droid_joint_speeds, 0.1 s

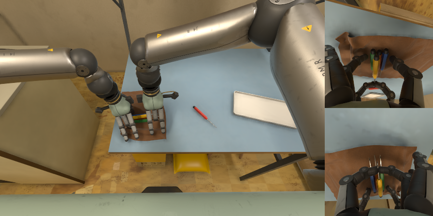R joints 104 1 -113 93 -70 16 -6, 467 26 35, -5 -6 -100, -99 -11 6, 0, tips 0 -10 128, 23 82 143, 0 5 130, -23 82 143. L joints 96 45 -107 118 -61 0 -11, 463 130 21, 3 -26 -96, 99 12 0, 51, tips 0 35 145, 23 -100 131, 0 -34 147, -23 -102 129. Torso joints 680. Base. Camera 127 1 576, 57 -1 -82, -1 -100 0

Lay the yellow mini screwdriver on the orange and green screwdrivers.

[-0.05, 0.08, 0.01, 0.09, 0.08, -0.09, 0.02, 1.00, 0.000, 0.000, 0.000, 0.000, 0.000, 0.000, 0.000, 0.000, 0.000, 0.000, 0.000, 0.000, 0.00, 0.00, 0.00, 0.00, 0.00, 0.00, 0.00, 0.66, 0.000, 0.000, 0.000, 0.000, 0.000, 0.000, 0.000, 0.029, -0.009, 0.000, 0.000, 0.000, 0.000, 0.000, 0.000, 0.00]
